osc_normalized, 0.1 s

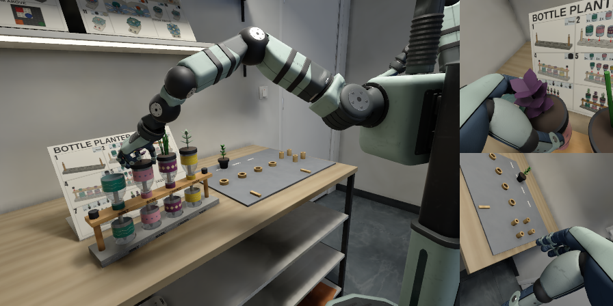R 389 -235 1133, 1 0 -100, 64 76 1, 81, tips 13 -10 103, 18 89 104, 3 90 105, -11 90 102. L 211 760 1023, 44 -7 -90, -14 -99 1, 55, tips 13 -7 104, 20 -75 105, 5 -75 105, -8 -36 47. Base. Camera -463 679 1218, 93 -24 -28, -27 -96 -5

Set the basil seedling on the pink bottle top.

[0.000, 0.000, 0.000, 0.000, 0.000, 0.000, -1.00, 0.000, 0.000, 0.000, 0.000, 0.000, 0.000, 0.000, 0.000, 0.000, 0.000, 0.000, 0.000, 0.000, 0.000, 0.000, -0.001, 0.001, 0.007, -0.40, 0.000, 0.007, 0.000, 0.001, -0.006, 0.000, 0.000, -0.006, 0.000, 0.000, 0.000, 0.000, 0.000, 0.000, 0.000]
